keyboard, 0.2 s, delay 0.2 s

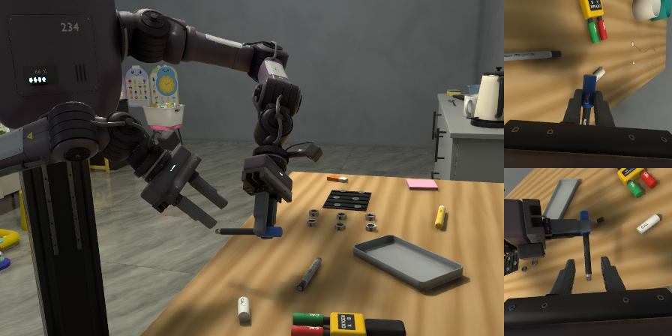R -75 290 802, 73 68 4, -38 45 -81, 38. L 11 320 785, -12 73 -67, -47 -64 -61, 17. Camera 1178, -1 26 97, 100 3 0

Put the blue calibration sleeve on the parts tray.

R> d6 f5 w1 L> x17
